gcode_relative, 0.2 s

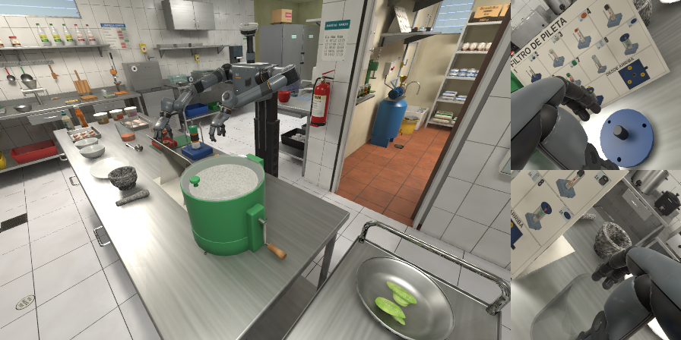R 765 -43 156, -1 0 -100, 94 34 0, 79, tips 16 -2 124, 28 93 124, 6 93 125, -13 41 65. L 573 249 195, 0 -1 -100, -99 -17 0, 69, tips 17 -4 123, 27 -89 125, 6 -89 124, -13 -40 67. Base. Camera 1233 1224 656, -60 -61 -51, -70 71 -3

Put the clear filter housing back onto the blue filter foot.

T1 G91 G1 X0.3 Y0.5 Z9.8 A0.0 B0.0 C0.0 S64.0
T1 M100 (thumb) -0.2 4.2 -0.7
T1 M100 (index) -0.1 -2.7 0.0
T1 M100 (middle) 0.0 -3.0 -1.0
T1 M100 (ring) 0.0 0.1 -1.7
T2 G91 G1 X0.0 Y0.0 Z0.0 A0.0 B0.0 C0.0 S68.5
